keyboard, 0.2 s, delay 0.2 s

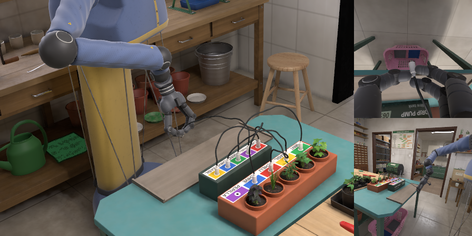R -41 1047 1811, 31 93 -19, 74 -11 66, 0, tips 0 -14 159, 15 13 161, -15 3 157. Base. Camera 1878, -3 47 88, 100 7 0

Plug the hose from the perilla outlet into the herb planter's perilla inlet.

> d8 r32 s39 q2 l1 x1
